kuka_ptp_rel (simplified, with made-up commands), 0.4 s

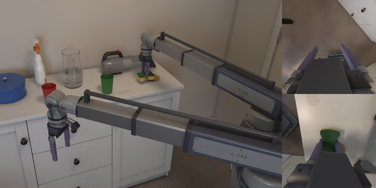R joints 34 191 202 0 -90 -79, 708 -615 53, 0 0 -100, 71 -70 0, 39. L joints 0 155 188 0 -90 0, 793 169 54, 0 0 -100, 0 -100 0, 80. Torso joints 603. Camera 223 929 869, 27 -82 -51, -94 -34 5

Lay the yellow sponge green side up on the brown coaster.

R: PTP_REL {A1 3.73, A2 10.6, A3 10.4, A4 0.00, A5 0.01, A6 -3.72}
R: GRIP(36.5)
